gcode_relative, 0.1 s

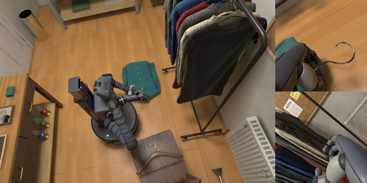R 367 -135 1060, 59 81 1, 81 -59 -3, 28, tips 16 17 107, 16 76 108, 6 44 74, -10 40 66, -22 39 60. L 389 221 58, -2 -18 -98, -100 -2 2, 0, tips 18 -38 106, 20 -47 107, 7 -45 63, -10 -41 57, -21 -41 51. Camera 388 -767 2151, -3 48 -88, 98 -15 -12

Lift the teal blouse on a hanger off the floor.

T1 G91 G1 X0.0 Y0.0 Z0.0 A0.0 B0.0 C0.0 S28.1
T2 G91 G1 X0.5 Y2.3 Z16.0 A-3.6 B0.4 C1.1 S0.0
T2 M100 (ring) -0.1 -1.3 -0.5
